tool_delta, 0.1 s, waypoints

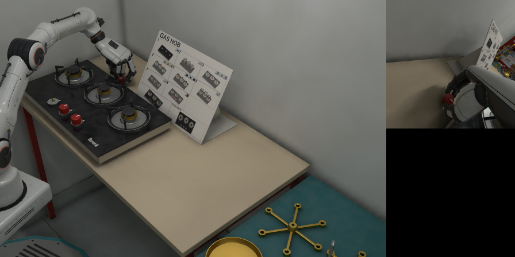R -310 1151 1866, -2 100 1, 95 2 -30, 26, tips 22 44 176, 34 91 178, 8 91 177, -14 58 81, -30 58 74. Base. Camera 1187, 0 61 79, 100 0 0

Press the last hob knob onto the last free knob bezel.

R493495455500499499486t503532488i497482494m500483493r500502499l500501499 B500500500
